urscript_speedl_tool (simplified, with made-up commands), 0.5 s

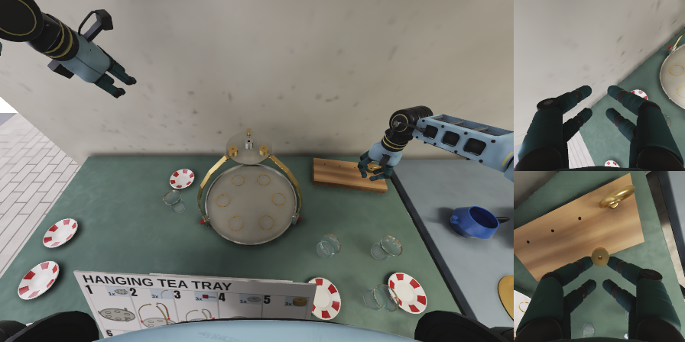R 392 528 401, 0 100 0, 87 0 -50, 17, tips 19 -15 131, 19 18 131, -19 12 129, -19 -12 129. L -327 225 450, 0 77 64, 71 45 -54, 21, tips 19 18 131, 19 -18 131, -19 -18 131, -19 18 131. Base. Head 0 52. Camera 635, 0 79 61, 100 0 0

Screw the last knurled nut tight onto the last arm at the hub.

right: speedl(in_tool([-0.001, 0.000, -0.018, 0.00, 0.00, 0.00]), a=5)
right: rq_move(250)
right: set_thumb([0.000, -0.002, 0.000])
right: set_index([0.000, 0.004, 0.002])
right: set_middle([0.000, 0.004, 0.000])
right: set_ring([0.000, -0.004, 0.000])
left: speedl(in_tool([0.000, 0.000, 0.000, 0.00, 0.00, 0.00]), a=5)
left: rq_move(208)
left: set_thumb([0.000, 0.000, 0.000])
left: set_index([0.000, 0.000, 0.000])
left: set_middle([0.000, 0.000, 0.000])
left: set_ring([0.000, 0.000, 0.000])
set_base([0.000, 0.000, 0.000])
set_head([0.00, 0.00])
